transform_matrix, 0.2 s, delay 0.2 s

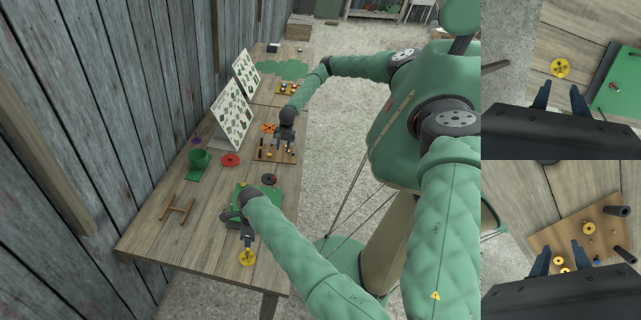R 513 -229 76, 0 0 -100, 99 -13 0, 40. L 565 396 141, 0 -1 -100, 9 -100 1, 36. Base. Camera 484 890 944, 17 -73 -66, -97 -24 2
right matrix: 0.127 0.992 0.001 0.513 0.992 -0.127 0.004 -0.229 0.004 0.001 -1.000 0.076; gripper: 0.040
left matrix: 0.996 0.093 0.002 0.565 0.093 -0.996 -0.006 0.396 0.002 0.006 -1.000 0.141; gripper: 0.036
base: 0.000 0.000 0.000

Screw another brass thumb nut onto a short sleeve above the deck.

right matrix: -0.201 0.980 -0.002 0.485 0.980 0.201 0.001 -0.287 0.002 -0.002 -1.000 0.063
left matrix: 0.996 0.093 0.002 0.565 0.093 -0.996 -0.006 0.395 0.002 0.006 -1.000 0.141
